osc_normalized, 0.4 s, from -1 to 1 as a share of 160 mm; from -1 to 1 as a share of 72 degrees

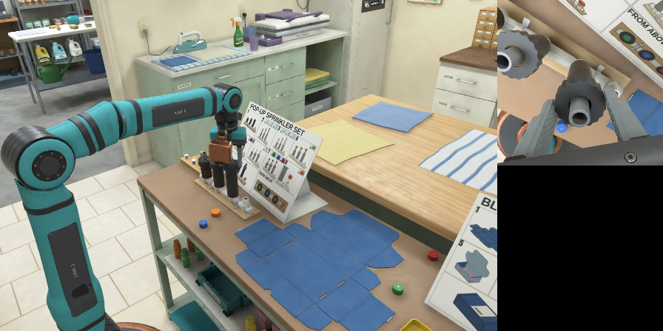R 614 -140 166, 0 0 -100, 39 -92 0, 53. Base. Camera -327 -784 793, 74 45 -49, 50 -87 -4

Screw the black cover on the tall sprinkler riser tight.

[-0.003, 0.000, -0.002, 0.000, 0.000, 0.000, -0.23, 0.000, 0.000, 0.000]
